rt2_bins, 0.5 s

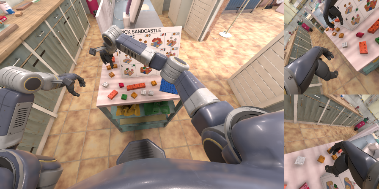R 635 118 965, -1 -1 -100, 82 58 -1, 49, tips 15 15 124, 24 79 125, 6 79 125, -10 40 66, -21 39 60. L 456 271 965, 0 0 -100, -98 19 0, 49, tips 15 -15 124, 24 -78 125, 6 -79 125, -10 -40 66, -22 -39 60. Base. Camera 103 -10 1389, 53 -9 -84, -17 -99 0

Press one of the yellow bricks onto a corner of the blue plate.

0 134 137 95 127 128 130 125 128 128 128 128 128 128 128 128 128 128 128 128 128 128 128 128 128 128 128 128 128 126 128 128 128 128 128 128 128 128 128 128 128 128 128 128 128 128 128 128
